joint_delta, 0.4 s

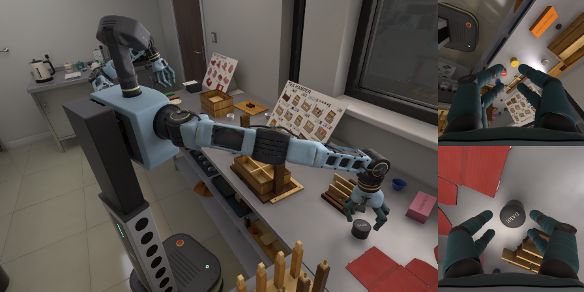R joints 94 78 -125 42 109 -66 -134, 360 -734 74, 2 -12 -99, -10 99 -12, 58, tips 19 -37 131, 19 38 131, -19 38 131, -19 -37 131. L joints 89 79 -58 118 -75 100 61, 411 296 344, 23 -18 -96, 93 32 16, 22, tips 19 19 131, 19 -19 131, -19 -19 131, -19 19 131. Torso joints 725. Base. Camera -326 -795 753, 59 60 -54, 67 -73 -9

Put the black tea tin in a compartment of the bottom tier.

R404463510451578546472485t500508500i500492500m500492500r500508500 L500501500501500500500501i500500500m500500500r500501500 B500500500
